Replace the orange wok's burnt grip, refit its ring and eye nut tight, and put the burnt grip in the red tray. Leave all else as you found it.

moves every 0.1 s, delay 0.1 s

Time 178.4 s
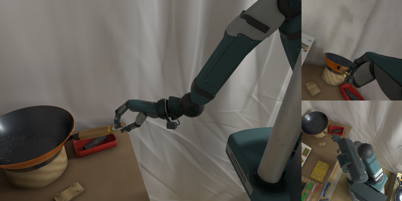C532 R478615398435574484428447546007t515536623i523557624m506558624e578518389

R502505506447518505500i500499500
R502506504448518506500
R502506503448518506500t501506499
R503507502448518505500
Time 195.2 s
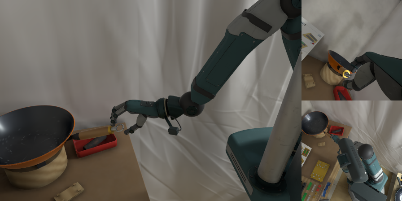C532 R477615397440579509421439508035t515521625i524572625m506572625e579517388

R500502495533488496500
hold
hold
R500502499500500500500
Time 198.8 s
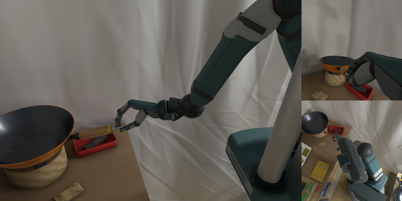C532 R477615398431566471435460564004t515537623i523554624m506559625e577519390

R501503501477508502500
R501503501478507501500
R501503500478507501500
R501503499477507502500
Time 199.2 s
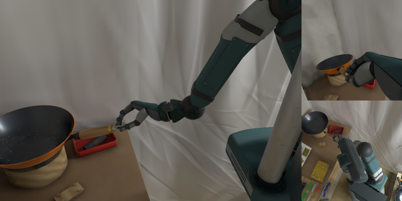C532 R477616399425552460444482581004t515537623i523554624m506559625e575519391

R501504499477507502500
R500504499477507501500
R500504498477507501500
R500504497477507502500
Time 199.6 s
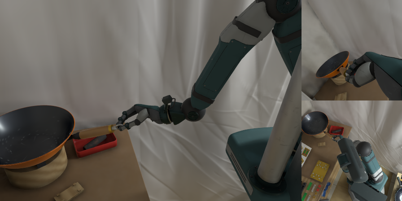C532 R478616399418535454455509589004t515537623i523553624m506559625e574520391

R500504496479506502500
R500503496486504501500i499497499m499486494
hold
hold
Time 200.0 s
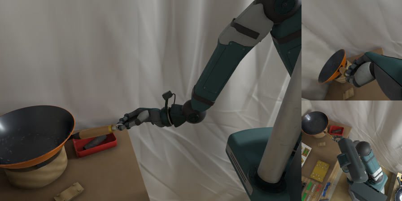C532 R478616399414522454461530587004t514537623i523552623m506561625e573521391

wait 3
R499501495
R499501493i499497498m499485492
R499501493499499500500
hold
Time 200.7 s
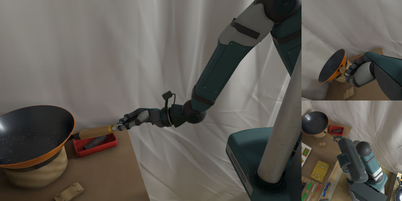C532 R478616399414522454461530587005t514537623i522552623m505561625e573521391

hold
R498499495515494498500t504517494i500498499m500487494
R498498495528489497500t502507498i500499500m500494498
R499499496522492498500t500499500i499500500m500501500
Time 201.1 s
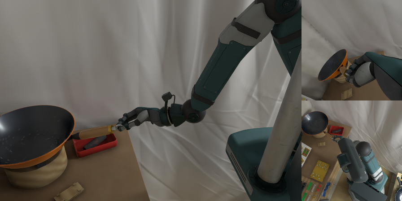C532 R477616398417530453457517588005t515537623i523554623m505560625e573521391

Rt499498500i500501500m500505501
Rt498496500i500503500m500508501
R499501497t499485500i500512501m500515501
Rt500482500i501520501m501511500
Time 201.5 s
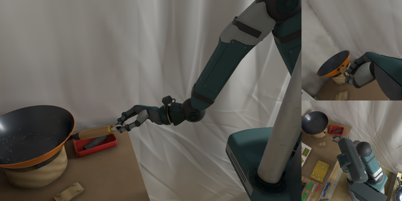C532 R477616398419537454453506588013t514533624i522557623m505565625e574520390

R501500499t501488500i501519501
R509498499i501509501m501502500
R518494498501500499500
R523488497506498498500
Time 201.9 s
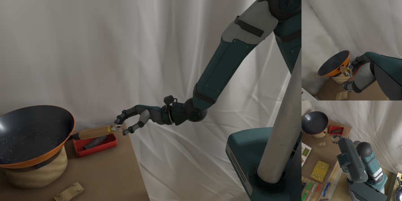C532 R480615397420537454453507588042t514518624i523576625m506575625e575519390

R524483497511496496500
R521479497517493494500
R517477496522491493500
R514477496524490492500
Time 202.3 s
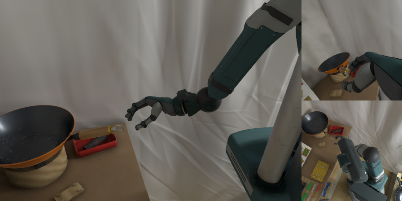C532 R489608396426551457446493584042t514518624i523575625m506575625e590513388

R513477497523490492500
R512480497519491493500
R510484497516492494500
R506489497512494495500
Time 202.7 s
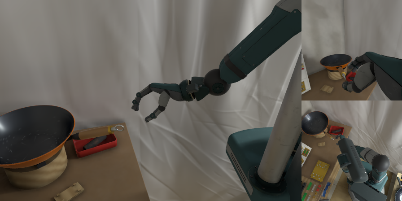C532 R495599396437570467434475571042t514518624i523575625m506575625e608509385

R504493498508496497500
R502496499504498499500
hold
hold
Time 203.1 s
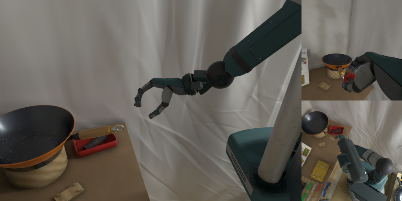C532 R497596395442576471429470564042t514518624i523575625m506575625e614509384

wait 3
R501501501
R501501502
hold
hold
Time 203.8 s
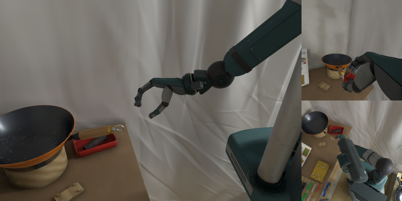C532 R497596396442576471429470564042t514518624i523575625m506575625e614509384

hold
hold
hold
hold
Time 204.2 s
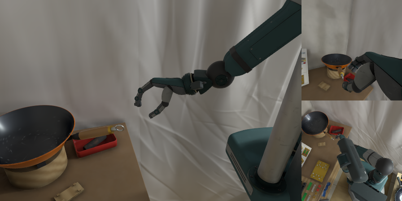C532 R497596396442576471429470564042t514518624i523575625m506575625e614509384

hold
hold
hold
hold
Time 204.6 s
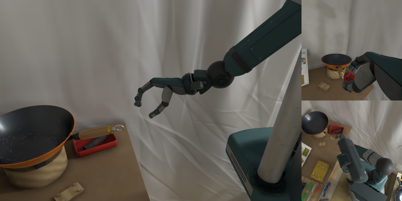C532 R497596396442576471429470564042t514518624i523575625m506575625e614509384

done
